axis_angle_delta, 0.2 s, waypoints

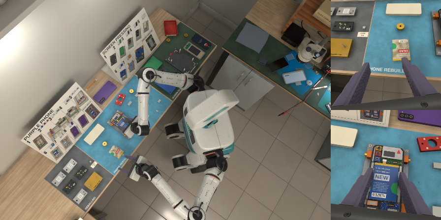R 508 -142 824, 40 -45 -80, -75 -66 -1, 54. L 544 111 886, 51 -39 -77, -60 -80 0, 67. Base. Camera 476 314 2499, -14 -28 -95, -97 22 8

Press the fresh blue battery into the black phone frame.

right position: 0.0 0.0 0.0; rotation: 0.08 0.97 -0.21 0.1; gripper: 6.9
left position: 0.0 0.0 0.1
base: 0.0 0.0 0.0
